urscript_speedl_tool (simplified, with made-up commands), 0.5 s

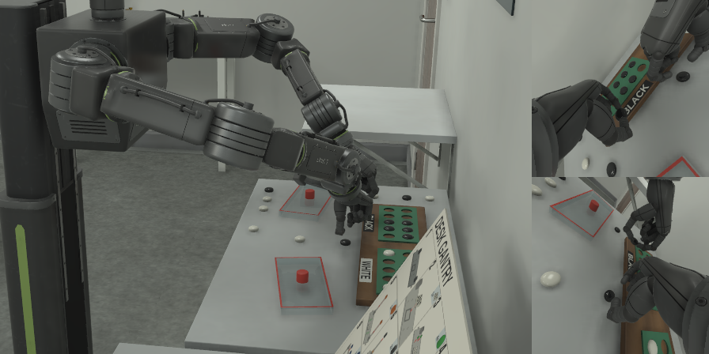R 170 648 1500, 0 100 0, 48 0 88, 17, tips 14 19 91, 14 60 92, 6 37 62, -8 34 56, -18 33 50. L 204 625 1616, -2 100 0, -91 -1 41, 9, tips 15 -24 90, 15 -53 91, 6 -38 54, -8 -35 48, -18 -35 43. Base. Camera 1456, 0 33 94, 100 -1 0

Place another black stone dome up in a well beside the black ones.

right: speedl(in_tool([0.000, 0.000, 0.000, 0.00, 0.00, 0.00]), a=5)
right: rq_move(203)
right: set_thumb([0.000, 0.000, 0.000])
right: set_index([0.000, 0.000, 0.000])
right: set_middle([0.000, 0.000, 0.000])
right: set_ring([0.000, 0.000, 0.000])
right: set_little([0.000, 0.000, 0.000])
left: speedl(in_tool([-0.021, -0.095, 0.025, 0.01, 0.00, -0.43]), a=5)
left: rq_move(255)
left: set_thumb([0.000, 0.000, 0.000])
left: set_index([0.000, 0.000, 0.000])
left: set_middle([0.000, 0.000, 0.000])
left: set_ring([0.000, 0.000, 0.000])
left: set_little([0.000, 0.000, 0.000])
set_base([0.000, 0.000, 0.000])
